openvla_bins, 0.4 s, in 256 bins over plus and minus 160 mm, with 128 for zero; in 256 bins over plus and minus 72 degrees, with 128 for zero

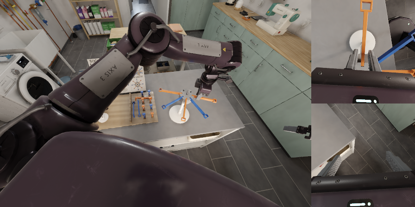R 570 117 382, 40 12 91, 86 29 -42, 110. L 248 -44 602, 0 54 84, -28 81 -52, 24. Base. Head 22 57. Camera 1610, 0 -54 -84

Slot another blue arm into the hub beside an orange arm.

128 128 128 128 128 128 255 74 92 96 131 136 142 55 128 128 128 128 128
